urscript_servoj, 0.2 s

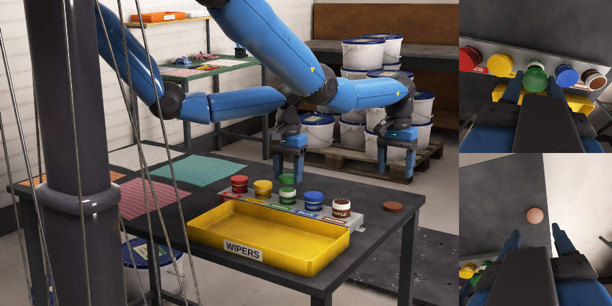R joints 16 43 44 0 -86 -16, 646 -377 964, 0 0 -100, 0 -100 0, 66. L joints -42 30 65 0 -95 42, 475 -140 953, 0 0 -100, 0 -100 0, 52. Torso joints 821. Base. Camera -801 -909 1485, 76 58 -30, 60 -80 -3
servoj([0.2772, 0.7475, 0.7624, 0.0001, -1.5081, -0.2797]) # right
rq_move(75) # right
servoj([-0.7340, 0.5171, 1.1348, -0.0011, -1.6522, 0.7350]) # left
rq_move(115) # left
set_torso([0.821])
set_base([0.000, 0.000, 0.0000])

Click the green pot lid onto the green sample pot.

servoj([0.2768, 0.7451, 0.7677, 0.0000, -1.5107, -0.2793]) # right
servoj([-0.7339, 0.5157, 1.1256, -0.0011, -1.6414, 0.7346]) # left
rq_move(142) # left
set_base([0.000, 0.000, -0.0002])
